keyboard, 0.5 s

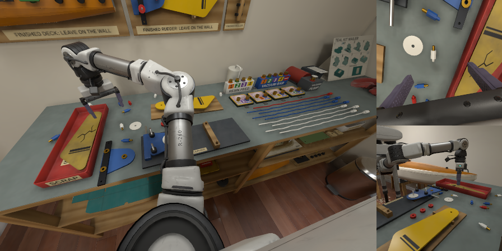R -360 357 460, -1 100 0, -72 0 -69, 110. Base. Camera 474, 0 71 71, 100 0 0

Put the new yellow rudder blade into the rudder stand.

> d106 f1 w48 q16
